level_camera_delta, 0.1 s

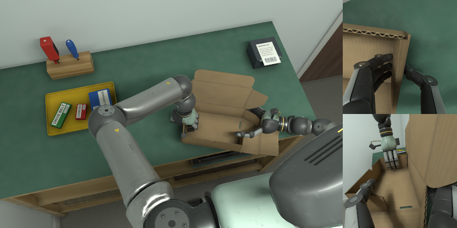R 276 1109 476, -98 10 17, 17 5 98, 110, tips 0 -64 145, 23 64 147, 0 63 147, -23 63 147. L 52 1155 475, 2 100 4, -99 2 12, 17, tips 0 10 141, 23 -23 145, 0 -24 145, -23 -25 145. Base. Camera 2004, 0 91 41, 100 0 0

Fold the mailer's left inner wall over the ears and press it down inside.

R500502500502500499499t500501501i500498501m500499500r500500500 L508476499500501487504t500504500i500498500m500498500r500498500 B500500500
